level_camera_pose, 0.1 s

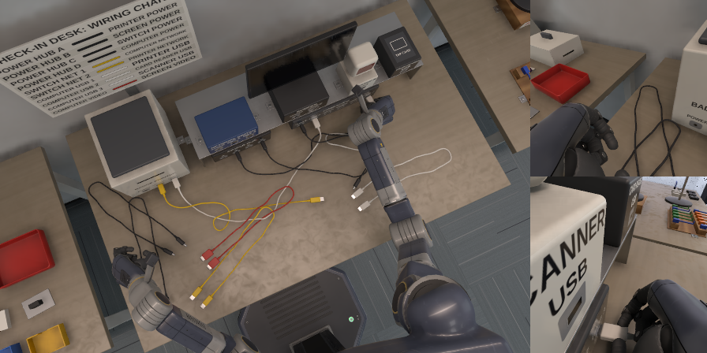R 334 1221 473, -16 88 44, 93 -2 38, 3, tips 16 36 106, 18 62 109, 7 45 63, -10 43 56, -22 42 51. L -332 1122 16, 10 88 46, 98 0 -22, 13, tips 17 -27 107, 17 -67 108, 7 -43 74, -10 -40 66, -22 -39 59. Base. Camera 1996, 0 98 19, 100 0 0
R584805368484588544593498538003t500500500i500500500m500500500r500500500l500500500 L417781254510588546598500478013t500500500i500500500m500500500r500500500l500500500 B500500500

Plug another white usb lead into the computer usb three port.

R583805369484588545593497538000t505525480i507471478l501499501 Li499499500l500501500
